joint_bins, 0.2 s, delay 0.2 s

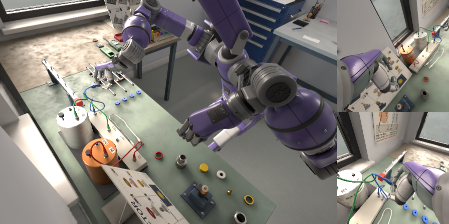R joints 151 36 -114 103 -115 83 -42, 632 -162 172, 37 21 -91, 48 -87 -1, 2, tips 18 35 106, 19 57 108, 7 45 62, -10 43 55. L joints 139 74 -61 110 95 -92 34, 475 289 316, -2 -14 -99, -99 14 0, 13, tips 17 -27 106, 17 -67 107, 7 -44 74, -10 -40 66. Torso joints 280. Base. Camera 713 503 720, -38 -57 -73, -88 45 11

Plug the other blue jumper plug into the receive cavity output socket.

119 138 135 107 138 79 78 0 128 128 128 128 128 128 128 128 128 128 128 128 128 128 128 128 128 128 128 34 128 128 128 128 128 128 128 128 128 128 128 128 128 128 128 128
